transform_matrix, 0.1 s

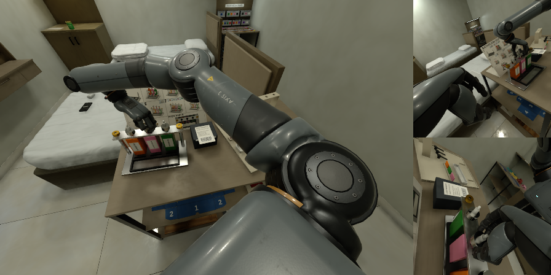R 594 -109 170, 1 0 -100, -91 -41 -1, 31, tips 17 23 123, 26 71 125, 6 68 125, -13 40 67. L 617 355 304, -16 -30 -94, -68 72 -12, 12, tips 17 -26 124, 25 -67 125, 6 -44 75, -13 -40 66. Base. Head -38 48. Camera 112 -48 565, 53 -41 -74, -61 -79 0
right matrix: 0.413 -0.911 0.006 0.594 -0.911 -0.413 0.002 -0.109 0.001 -0.006 -1.000 0.170; gripper: 0.031; thumb: 0.017 0.023 0.123; index: 0.026 0.071 0.125; middle: 0.006 0.068 0.125; ring: -0.013 0.040 0.067
left matrix: -0.714 -0.682 -0.161 0.617 -0.621 0.722 -0.303 0.355 0.323 -0.117 -0.939 0.304; gripper: 0.012; thumb: 0.017 -0.026 0.124; index: 0.025 -0.067 0.125; middle: 0.006 -0.044 0.075; ring: -0.013 -0.040 0.066
base: 0.000 0.000 0.000
head: -0.662 0.837

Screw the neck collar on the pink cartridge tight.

right matrix: 0.361 -0.932 0.006 0.594 -0.932 -0.361 0.000 -0.109 0.002 -0.005 -1.000 0.170; gripper: 0.027; thumb: 0.017 0.027 0.123; index: 0.025 0.067 0.124; middle: 0.006 0.066 0.125; ring: -0.013 0.040 0.066
left matrix: -0.714 -0.682 -0.161 0.617 -0.622 0.722 -0.303 0.356 0.323 -0.116 -0.939 0.304; index: 0.026 -0.066 0.125; middle: 0.006 -0.043 0.075
